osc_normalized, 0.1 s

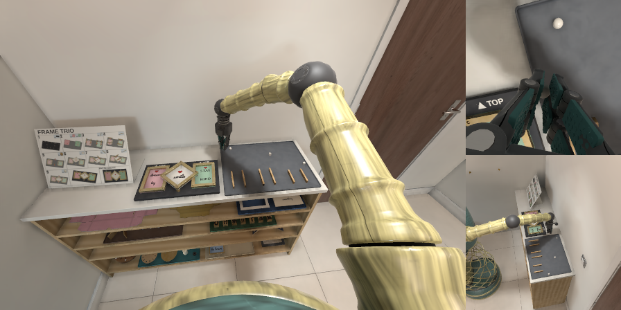R 945 -85 104, 1 1 -100, -52 -85 -1, 10. Base. Head -9 40. Camera 134 -14 721, 75 -11 -65, -15 -99 0

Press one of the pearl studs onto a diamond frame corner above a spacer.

[-0.027, 0.153, 0.001, 0.000, 0.000, 0.000, 1.00, 0.000, 0.000, 0.000, 0.000, 0.000]
